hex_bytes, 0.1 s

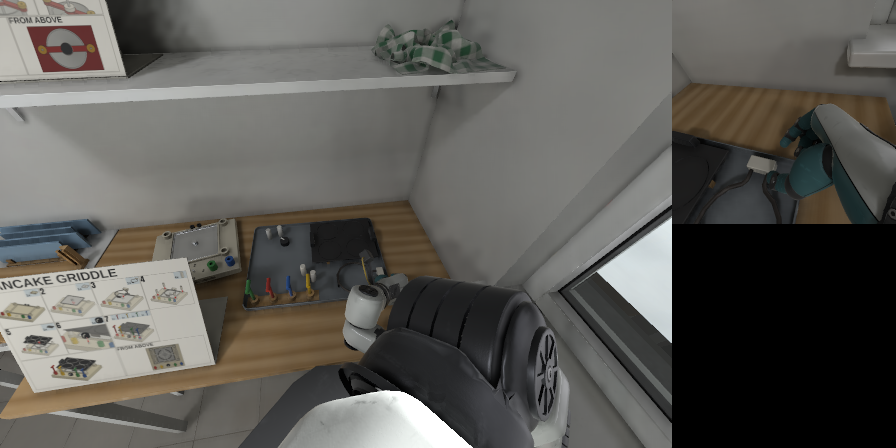R 148 633 391, -8 74 67, 99 0 11, 21, tips 15 22 125, 15 72 126, 7 44 74, -10 40 66, -22 39 60. Base. Head -49 46. Camera 1556, 0 72 70, 100 0 0

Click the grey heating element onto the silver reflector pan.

7FD804889800800800C92800800800800800800800800800800800800800800800800800800800800
